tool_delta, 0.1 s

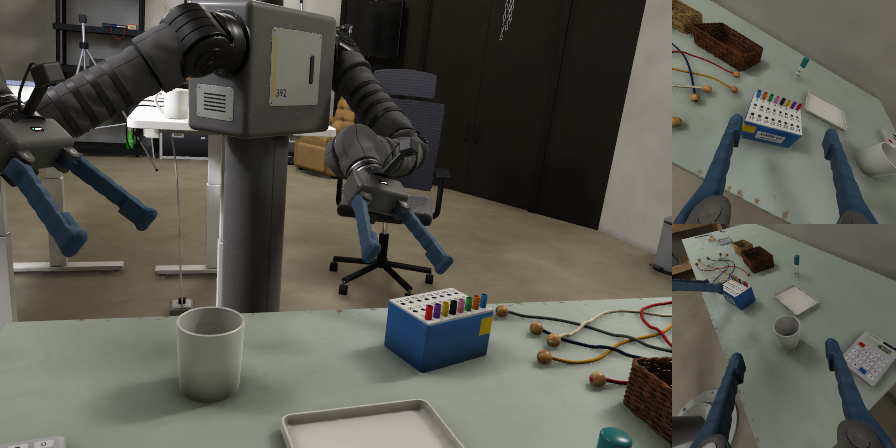R -244 200 629, 77 60 -21, -22 -7 -97, 124. L 126 259 779, 34 47 -82, -84 -24 -48, 124. Camera 372, 2 27 96, 100 -8 0

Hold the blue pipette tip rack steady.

R500500500500500500500 L480495502513491514500
